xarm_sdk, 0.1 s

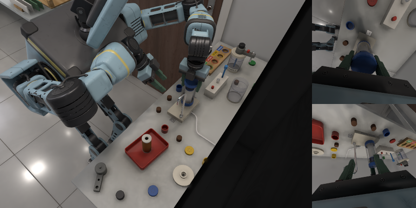R 411 88 176, 56 32 -76, -50 87 0, 56. L 498 179 135, 0 2 -100, 100 10 0, 57. Base. Camera 728 -444 821, -34 52 -78, 82 57 2
right.set_servo_cartesian([411.3, 88.0, 175.9, -179.9, 40.5, -149.9])
right.set_gripper_position(436)
left.set_servo_cartesian([497.8, 179.5, 134.6, 180.0, -0.9, 95.5])
left.set_gripper_position(440)
base.move(0.0, 0.0, 0.0)

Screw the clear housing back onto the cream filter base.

right.set_servo_cartesian([411.6, 88.0, 176.1, -179.9, 40.4, -149.9])
left.set_servo_cartesian([498.7, 179.1, 132.6, 180.2, -0.4, 66.5])
left.set_gripper_position(367)
base.move(0.1, 0.1, 0.0)
